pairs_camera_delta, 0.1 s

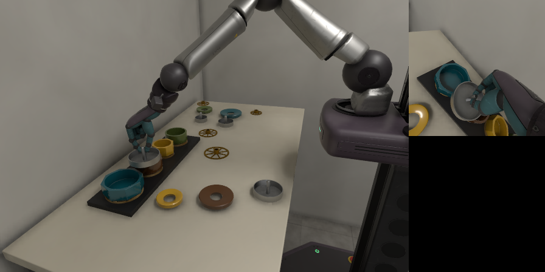R -185 37 798, 5 90 42, -100 1 9, 0, tips 15 36 124, 16 57 125, 6 45 63, -10 43 56, -22 42 51. Base. Camera 490, -5 -90 -42

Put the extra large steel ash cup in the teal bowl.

position x=-48 y=+28 z=-42 rotation rx=+0.0 ry=-3.8 rz=-1.3 grip=+1 thumb thumb_x=+1 thumb_y=+14 thumb_z=-5 index index_x=+2 index_y=-13 index_z=-5 middle middle_x=+0 middle_y=+0 middle_z=+0 ring ring_x=+0 ring_y=-1 ring_z=+0 little little_x=+0 little_y=+0 little_z=+0 | base forward=+0 left=+0 turn_left=+0.0
